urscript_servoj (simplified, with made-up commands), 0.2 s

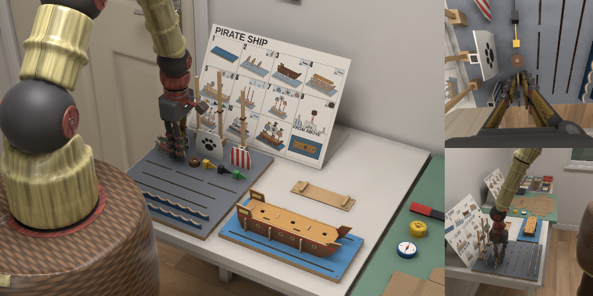R joints -24 48 32 77 0 23 -78, 578 249 29, -1 0 -100, -98 -20 1, 16. Torso joints 407. Base. Camera -508 -922 1207, 59 55 -59, 67 -74 -2
servoj([-0.4246, 0.8370, 0.5566, 1.3367, 0.0074, 0.4099, -1.3568])
rq_move(225)
set_torso([0.407])
set_base([0.000, 0.000, 0.0000])

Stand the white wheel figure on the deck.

servoj([-0.4248, 0.8402, 0.5555, 1.3339, 0.0062, 0.4119, -1.3555])
rq_move(255)
set_base([0.000, 0.000, 0.0001])
